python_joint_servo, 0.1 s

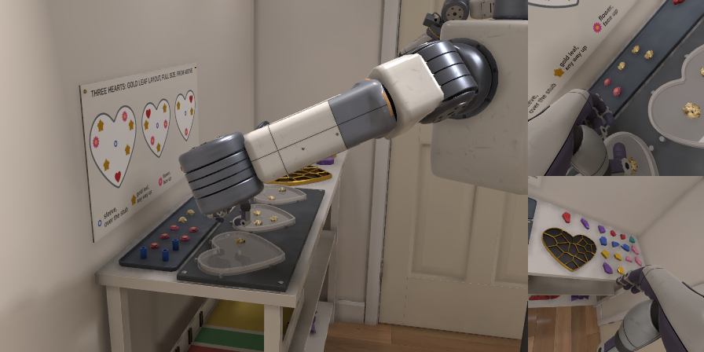R joints 9 118 -5 117 99 -48 30, 472 -409 295, 0 0 -100, 100 0 0, 96, tips 15 -12 123, 21 106 124, 4 106 125, -13 107 122, -28 104 102. L joints 52 58 -73 121 29 -79 81, 504 253 31, -1 1 -100, -96 -28 0, 15, tips 17 -25 106, 17 -68 108, 7 -43 73, -9 -40 65, -21 -39 59. Torso joints 683. Base. Camera -324 968 456, 68 -68 -27, -70 -71 0
right.servo_j([0.150, 2.059, -0.092, 2.050, 1.726, -0.830, 0.524])
right.gripper.move(0.096)
right.move_thumb(0.015, -0.012, 0.123)
right.move_index(0.021, 0.106, 0.124)
right.move_middle(0.004, 0.106, 0.125)
right.move_ring(-0.013, 0.107, 0.122)
right.move_little(-0.028, 0.104, 0.102)
left.servo_j([0.904, 1.021, -1.268, 2.110, 0.505, -1.382, 1.413])
left.gripper.move(0.015)
left.move_thumb(0.017, -0.025, 0.106)
left.move_index(0.017, -0.068, 0.108)
left.move_middle(0.007, -0.043, 0.073)
left.move_ring(-0.009, -0.040, 0.065)
left.move_little(-0.021, -0.039, 0.059)
torso.move(0.683)
base.move(0.000, 0.000, 0.000)

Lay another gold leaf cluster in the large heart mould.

right.servo_j([0.150, 2.059, -0.094, 2.050, 1.725, -0.829, 0.524])
left.servo_j([0.970, 0.997, -1.280, 1.959, 0.603, -1.192, 1.188])
left.move_index(0.017, -0.069, 0.108)
left.move_middle(0.007, -0.043, 0.074)
left.move_ring(-0.009, -0.041, 0.065)
left.move_little(-0.021, -0.039, 0.060)
